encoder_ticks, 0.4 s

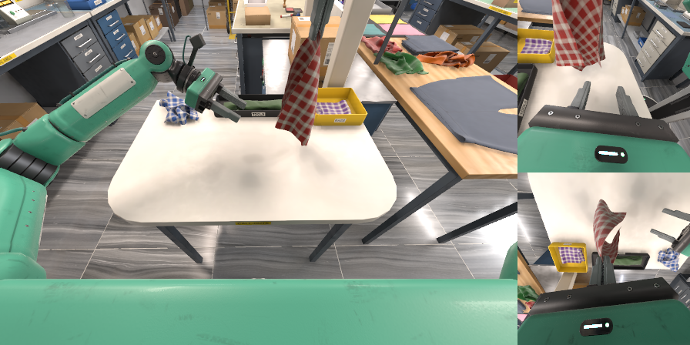R joints 119 28 -87 85 108 -103 -134, 605 -120 356, 15 1 -99, -23 97 -2, 2. L joints 74 41 -62 99 126 -68 -53, 565 54 195, -20 -85 -48, -97 23 -1, 50. Torso joints 526. Base. Head 0 52. Camera 130 0 489, 61 0 -79, 0 -100 0
3403,2370,1056,3016,3272,877,527,2,2884,2516,1341,3170,3485,1279,1446,50,526,0,0,2048,2048,2640

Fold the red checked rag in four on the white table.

3393,2367,1067,3009,3266,865,434,0,2887,2504,1344,3159,3490,1271,1441,50,526,0,0,2048,2047,2640
